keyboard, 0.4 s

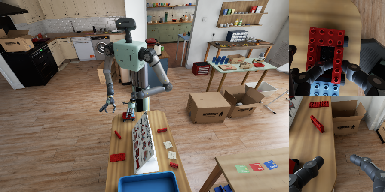R -389 964 994, 5 57 -82, -100 -3 -8, 47, tips 0 -33 144, 23 102 129, 0 31 146, -23 102 129. L -200 1007 1026, -35 93 -7, -11 4 99, 9, tips 0 15 144, 23 -78 145, 0 -11 146, -23 -78 145. Base. Camera 1883, -2 61 79, 100 3 0

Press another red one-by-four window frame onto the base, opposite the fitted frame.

L> d1 f2 x9
